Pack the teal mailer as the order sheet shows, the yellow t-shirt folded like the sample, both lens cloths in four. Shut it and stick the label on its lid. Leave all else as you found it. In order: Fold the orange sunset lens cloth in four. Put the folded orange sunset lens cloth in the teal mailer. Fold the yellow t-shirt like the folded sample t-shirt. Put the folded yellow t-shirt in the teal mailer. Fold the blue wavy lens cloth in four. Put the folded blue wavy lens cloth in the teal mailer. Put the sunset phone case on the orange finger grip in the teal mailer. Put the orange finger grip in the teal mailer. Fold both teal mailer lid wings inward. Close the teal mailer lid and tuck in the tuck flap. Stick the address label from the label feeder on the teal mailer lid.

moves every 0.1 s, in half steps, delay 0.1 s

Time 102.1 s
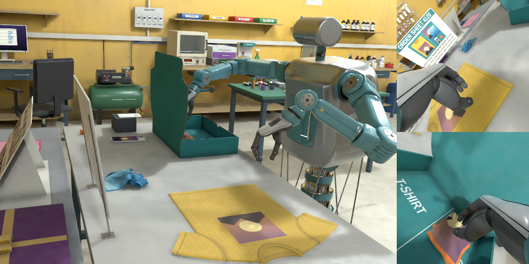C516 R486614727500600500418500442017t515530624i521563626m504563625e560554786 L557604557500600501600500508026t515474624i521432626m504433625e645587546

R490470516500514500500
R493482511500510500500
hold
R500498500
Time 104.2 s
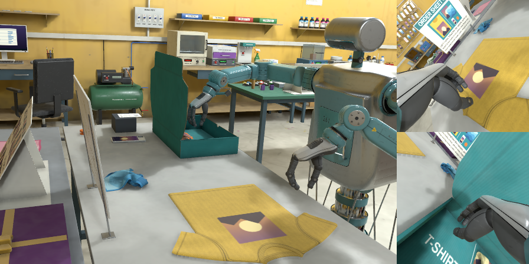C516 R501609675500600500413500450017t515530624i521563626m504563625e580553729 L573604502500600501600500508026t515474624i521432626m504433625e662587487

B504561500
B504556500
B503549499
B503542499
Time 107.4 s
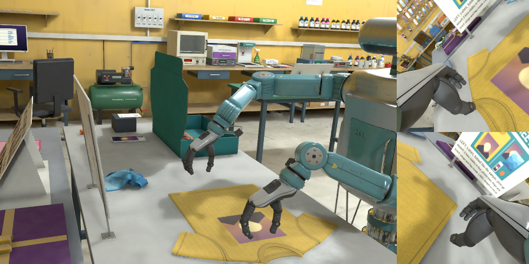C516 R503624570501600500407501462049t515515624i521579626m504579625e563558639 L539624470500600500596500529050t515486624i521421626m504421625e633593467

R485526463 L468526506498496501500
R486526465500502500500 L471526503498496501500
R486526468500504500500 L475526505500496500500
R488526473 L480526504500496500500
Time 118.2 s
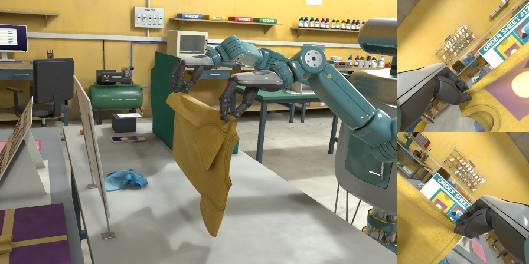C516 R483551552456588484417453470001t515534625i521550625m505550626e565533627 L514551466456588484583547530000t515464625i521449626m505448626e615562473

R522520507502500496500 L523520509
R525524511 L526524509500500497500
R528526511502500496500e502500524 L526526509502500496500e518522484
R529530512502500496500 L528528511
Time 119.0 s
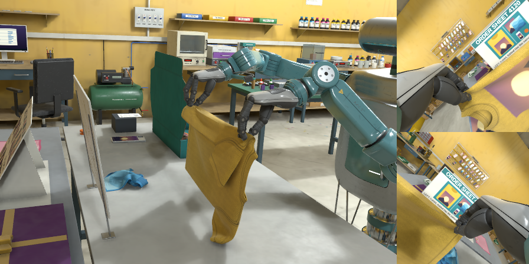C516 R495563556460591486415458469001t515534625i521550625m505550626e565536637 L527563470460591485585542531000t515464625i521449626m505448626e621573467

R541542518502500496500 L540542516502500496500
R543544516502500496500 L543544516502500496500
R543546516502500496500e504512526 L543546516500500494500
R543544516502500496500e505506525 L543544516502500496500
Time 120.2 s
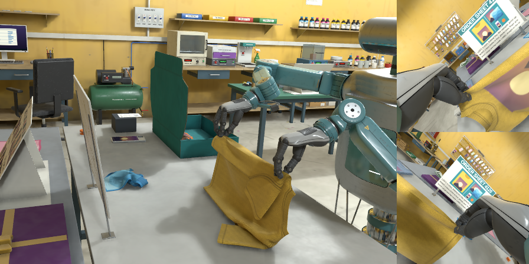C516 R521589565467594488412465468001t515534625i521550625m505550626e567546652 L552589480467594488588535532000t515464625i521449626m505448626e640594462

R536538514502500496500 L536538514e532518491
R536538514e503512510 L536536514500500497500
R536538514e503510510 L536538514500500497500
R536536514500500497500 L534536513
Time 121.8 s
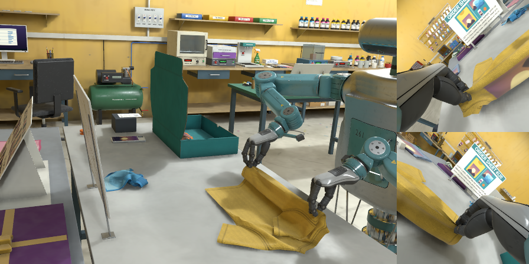C516 R549619576474596490410472467001t515534625i521550625m505550626e570560658 L580619490474596490590528533000t515464625i521449626m505448626e667608460

R526528509 L526528509
R525526511502500499500 L525524511502500499500
R523524509 L523524509502500499500
R523522509500500497500 L522522507500500497500
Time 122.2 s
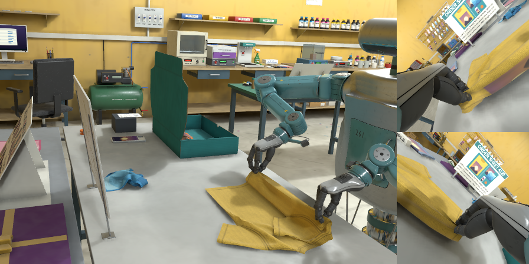C516 R554624577475596491409474467001t515534625i521550625m505550626e570564658 L586624492475596491590527533000t515464625i521449626m505448626e673609461

R523522509 L523522509
R521522509 L523522509502500499500
R521522509e502510496 L522522507502500499500
R522520507502500499500 L519520507
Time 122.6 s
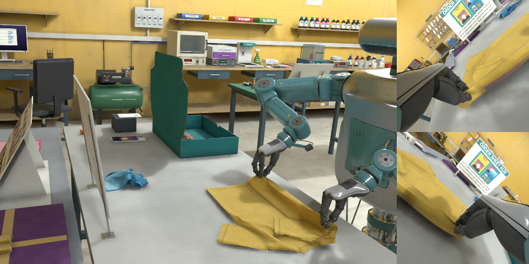C516 R559629579476597491409474467001t515534625i521550625m505550626e571567659 L591629494476597491591525533000t515464625i521449626m505448626e678610461

R521518509 L521518509
R519518507 L519516507
R515514505 L516516507
R511512504 L512512505500500497500
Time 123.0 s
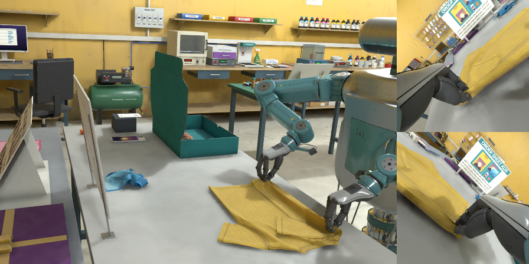C516 R563633581477597492409475467001t515534625i521550625m505550626e572569658 L595633495476597491591525533000t515464625i521449626m505448626e683610462

R508508504 L508508504e503494495
L504504502e502494493
R503502500 Le502498496
hold
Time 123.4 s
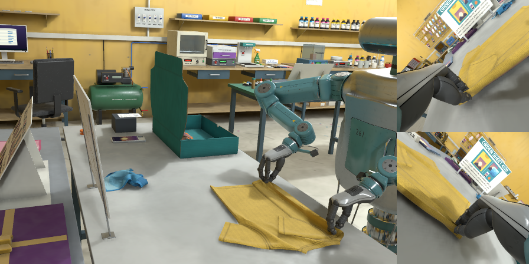C516 R565634581477597492409475467001t515534625i521550625m505550626e572571658 L596634496478597491591524533000t515464625i521449626m505448626e684609461

hold
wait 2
Rt501514495i499493497m500498498 Lt501485495i499509497m500503498
Rt501504498i500504500m499507500 Lt500496498i500498500m499494500
Rt500493499i500515501m499516500 Lt500508499i500486501m499485500
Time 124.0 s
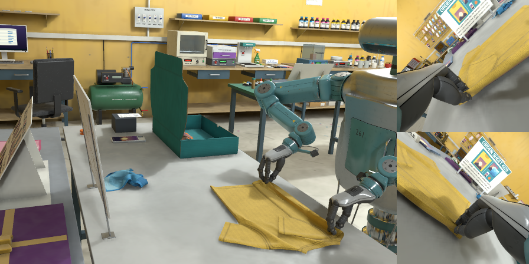C516 R565634581477597492409475467001t515535625i521551626m505551625e572571658 L596634496478597491591524533000t515464625i521449626m505448626e684609461

Rt500488499i500514499m500512499 Lt500513499i500485500m500487499
Rt500487500i500517499m500513500 Lt500514500i500482499m500487500
Rt500493500i500509499 Lt500508500i500490498m500493500
Ri500505500 Lt500502500
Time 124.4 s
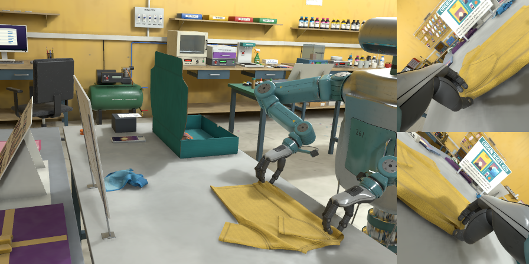C516 R565634581477597492409475467028t515524624i521568625m504567625e572571658 L596634496478597491591524533029t515476624i521432626m504432625e684609461

Lm500499500
hold
Rt500501500
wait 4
R500498500
hold
L500498500
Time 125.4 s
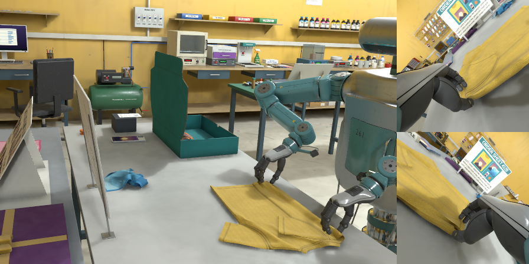C516 R565634581477597492409475467031t515524624i521570625m504570625e572571658 L596634496478597491591524533032t515476624i521430625m504430625e684609461

hold
R500498500 L500496500
R500494500500500497500 L499494498
R500488500 L499488498502500499500
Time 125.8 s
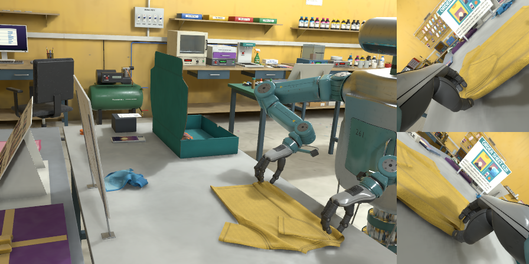C516 R565634581477597492409475467031t515524624i521570625m504570625e572571658 L596634496478597491591524533032t515476624i521430625m504430625e684609461

R497482500502500496500 L497482500502500496500
R496476498502500496500 L497478500502500496500
R496472498502500496500 L496472498502500496500
R496470498503500495500 L493472498503500495500
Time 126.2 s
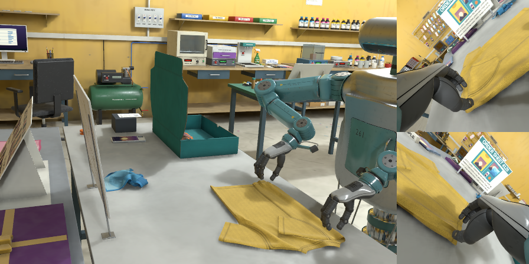C516 R564630581479598493408478467031t515524624i521570625m504570625e572568659 L596630496480598492592522534032t515476624i521430625m504430625e682609461

R495470497502500493500 L493478498503500495500
R495478497e496476501
R497490500500500497500e497484497 L500498500499500498500
R500498500502500499500e499496498
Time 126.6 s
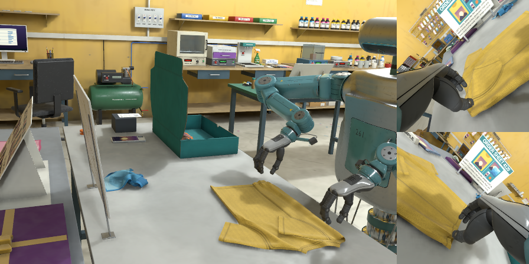C516 R564625581483598494408482466031t515524624i521570625m504570625e571564660 L595626495483598494592518534032t515476624i521430625m504430625e677609460

R500500500
hold
hold
hold
R490494498t500497500i500503500m500503500 L486492499502502499500t500506500i500494501m500494500
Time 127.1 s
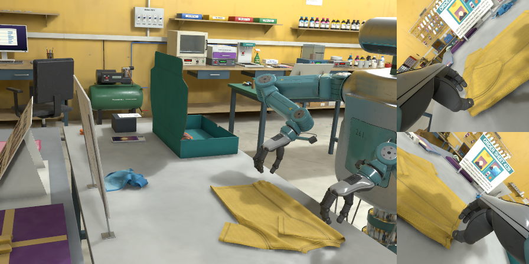C516 R564624581484599494407483466031t515524624i521570625m504570625e571563659 L595626495483598493592518534032t515476624i521430625m504430625e677609461

R478490493500500497500 L472484495502504496500
R464488489502500496500 L457476492503504495500
R457484487503500495500 L449472493503504495500
R453484485502500493500 L443470491502504493500
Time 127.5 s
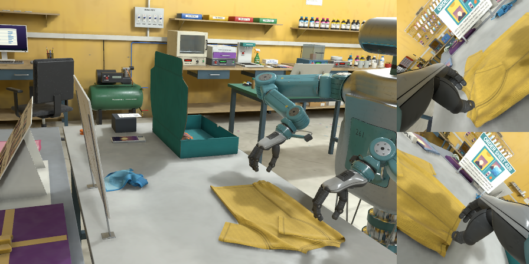C516 R558622579486599495407485466037t515521624i521573625m504573625e571561660 L589622495486599495594515532043t515482624i521424626m504424625e671609461

R450484482500500494500e494476490 L438472489502504493500
R450486482500500494500 L435478492503504495500
R452488480502500496500 L435484492503502495500
R453494482502500496500 L432492495503502495500
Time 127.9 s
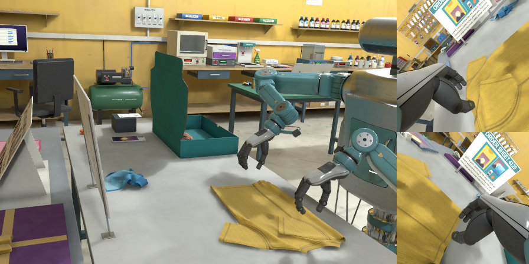C516 R548619576491599496406490466037t515521624i521573625m504573625e570557658 L576617493491600498595510529043t515482624i521424626m504424625e657606463

R455500484502500496500 L428500496502500496500
R453504482502500496500 L421506496500498497500
R452504480502500496500 L416508497502498496500
R452504480502500496500e491492477 L412508499502498496500
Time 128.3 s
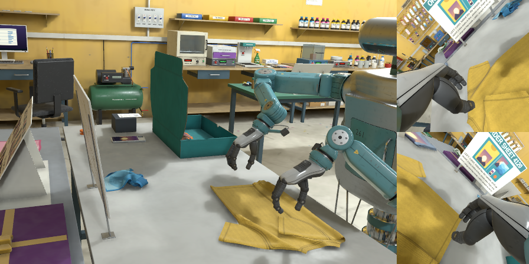C516 R538619572494600498406494466037t515521624i521573625m504573625e568556654 L560618493495600499595505530043t515482624i521424626m504424625e645604467

R452504483502500496500 L411510500500496497500
R455504484502500496500 L412510501500496497500
R457506484 L415512502500496497500
R461506486500500497500 L422510501
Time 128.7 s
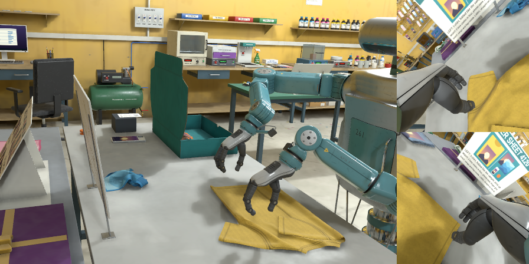C516 R528620569497600499406497466037t515521624i521573625m504573625e566555649 L542620493499600500595501532043t515482624i521424626m504424625e631598475

R466504487500500497500 L433510502500498500500
R472502489500500497500 L449508502502498499500
R482502491 L463506500
R490502495 L479502500
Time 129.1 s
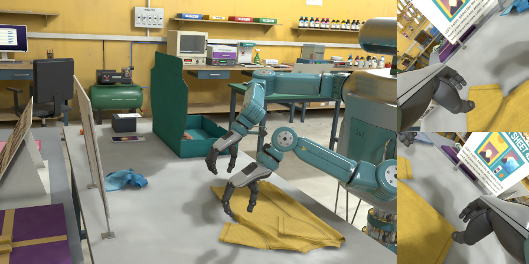C516 R522621566500600500406500466037t515521624i521573625m504573625e564556644 L529621494501600501594499534043t515482624i521424626m504424625e621592483

hold
R500500500
hold
hold
hold
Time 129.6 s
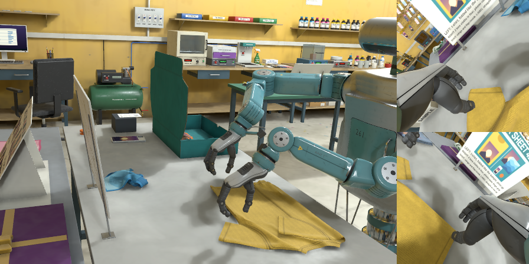C516 R521621566500600500406499466037t515521624i521573625m504573625e564556643 L527622494500600500594500534043t515482624i521424626m504424625e619590484

R498508501 L497510497t500497500i500503500m500503500
R496518501 L495518497t500495499i500504499m500501499
R493528504e498506491 L492528496t500498500i500503500m500502500
R491532502e499508493 L488532495i500501500m500501500
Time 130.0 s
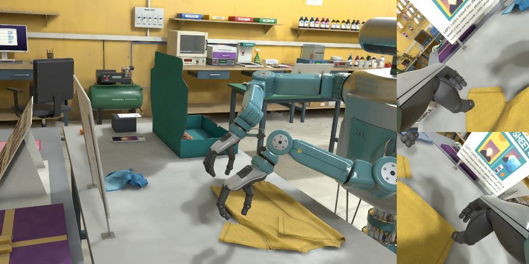C516 R521624566500600500406500466037t515521624i521573625m504573625e564557643 L526624493500600500594500534038t515479624i521427625m504426625e619591485

R491532502 L489534493
R491534502 L489534493
R494534502 L492534496
R496530501 L493528498
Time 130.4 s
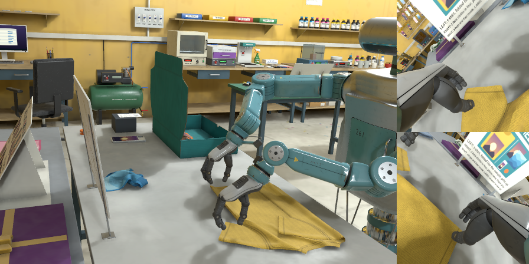C516 R519631567500600500406500466037t515521624i521573625m504573625e564559642 L524631492500600500594500534038t515480624i521427626m504427625e619591487

R498524501 L497522500
R498520501 L500520500
R500518500 L502518499
R500516500 L500516500
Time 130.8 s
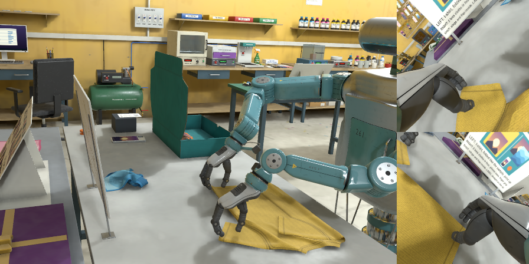C516 R518636567500600500406499466037t515521624i521573625m504573625e564562641 L524636492500600500594500534038t515480624i521427626m504427625e619592488

R500512500 L500514500
R500508500 L500510500
hold
R500502500
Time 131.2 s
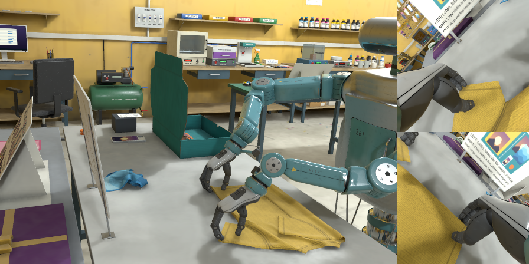C516 R518638567500600500406499466037t515521624i521573625m504573625e564564641 L524639492500600500594500534038t515480624i521427626m504427625e619592489

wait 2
R504500502t500503500i500498500m500497500 L503502500t500497500i500504500m500502500
R507500502t500505500i500496500m500495500 L507502502t500495500i500506500m500505500
R507502502m500495500 L507502502i500506500
R504502502t500504500i500496500m500495500 L507502502500498500500t500496500i500506500m500504500
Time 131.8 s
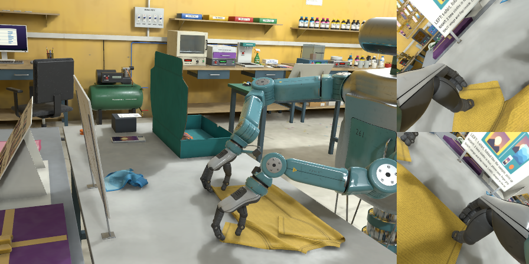C516 R519638567500600500406499466032t515523624i521571625m504570625e565564641 L524639492500600500594500534033t515477624i521430626m504429625e619593488

R504500502t500503500i500496500m500495500 Lt500496500i500506500m500504500e505502490
R504500502t500503500i500496500m500495500 L504502502t500496500i500506500m500504501
R504502502t500503500i500496500m500495500 L504502502t500496500i500506500m500504501
R504502502t500503500i500496500m500495500 L505502503t500495500i500506500m500505500
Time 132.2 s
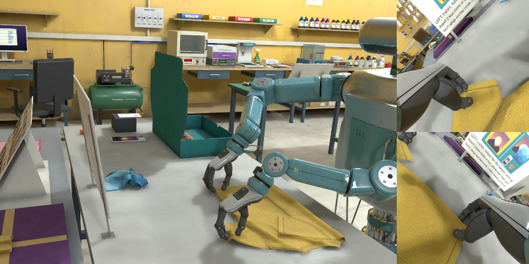C516 R520638567500600500406499466022t515528624i521566625m504564625e565564642 L525639492500600500594500534022t515473624i521437626m504434625e620594487

R505502503t500503500i500496500m500494500 L507502502i500507500m500505500
R505500503t500503500i500496500m500494499 L506502500t500495500i500507500m500505500
R504500502t500503500i500496500m500494499 L504502502t500495500i500507499m500505500
R504502502t500503500i500496500m500495500 L504502502t500495500i500507499m500505500
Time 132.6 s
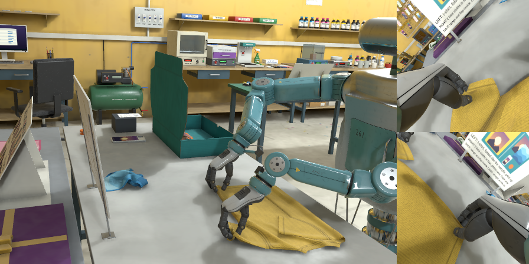C516 R521638568500600500406499466013t515531624i521562625m504558625e565564643 L526638493500600500594500534010t516468624i521445626m504440625e621595486

R503502500t500503500i500495500m500496500 Lt500495500i500507498m500505500
Rt500503500i500495500m500495500 Lt500494500m500505500
Rt500503500i500495500m500495500 Lt500493499m500505500
Rt500504500i500495500m500495500 Lt500498499i499502499m500505500
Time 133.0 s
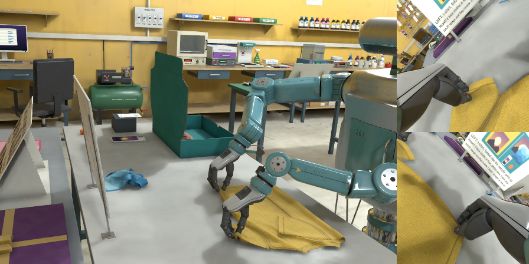C516 R522638568500600499406499466005t515535624i521556625m504552625e565565643 L527638493500600500594500534002t515465625i522449626m504446625e621595486

Rt500504500i500495500m500496500 Lt500498499m500506500
Rt500505500i500494499 Lt500493498i499504499m500501499
Rt500506500i500493498 Lt501487497i499506498m500501498
Rt500505499i500496499m501497499 Lt501483495i499509497m500501498
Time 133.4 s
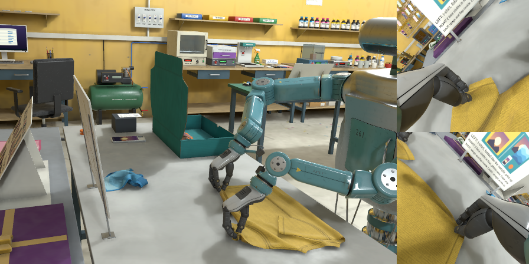C516 R522638568500600499406499466000t515535625i521552626m504549627e565564643 L527638493500600500594500534000t515465625i521448626m504451626e621595486

Rt501510497i499493498m501495497 Lt501483495i499510496m500503498
Rt501515495i499490496m501493496
Rt501516494i499489496 L500502500
Ri499490496
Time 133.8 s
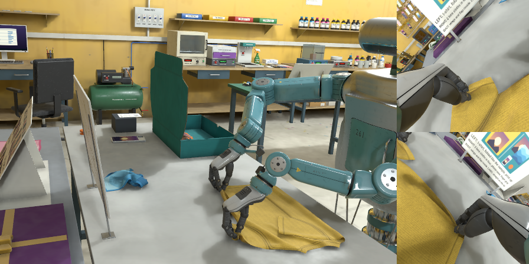C516 R522638568500600499406499466000t515536625i522550626m504549627e565564643 L527638493500600500594500534000t515463625i521448626m504450625e621595486

Rt501516495
hold
hold
R501500502 L498496501
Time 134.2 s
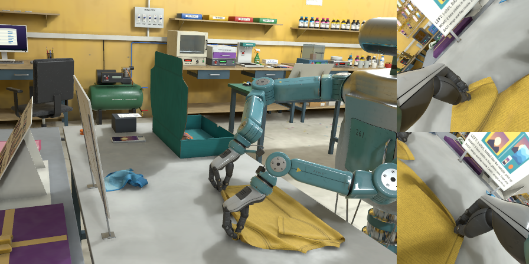C516 R522638568499600499406499466000t515535625i522549625m504548626e565564643 L527639493500600500594500534000t515462625i521448626m504450625e622595486

R501496502 L500490500
R501490502 L501482502
R500486500e497486497 L503476500
R502484499 L503474500
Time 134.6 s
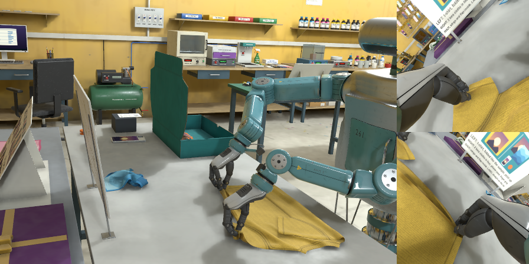C516 R522637568500600500406500466000t515535625i522549625m504547625e565564643 L528636493500600500594500534000t515462625i521448626m504450625e622595485

R503484500 L504472502
R504486502 L508468504
R505482503500500503500 L512462505500500503500
R508482504498500507500 L521458509498500507500
